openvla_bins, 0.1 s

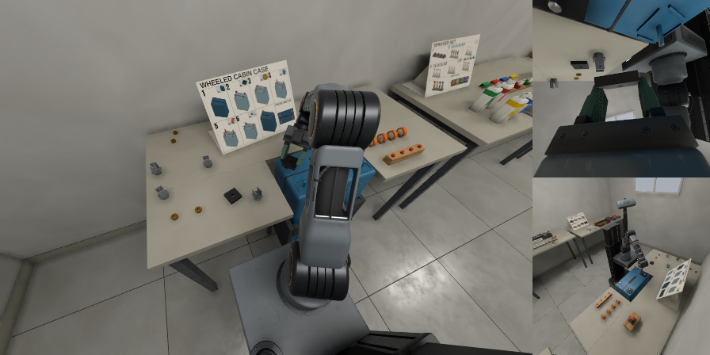R 88 -65 661, -34 92 18, 88 38 -28, 49. Base. Head -22 52. Camera 612, 0 -62 -79

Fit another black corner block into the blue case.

148 125 130 128 119 116 107 128 128 128 128 128
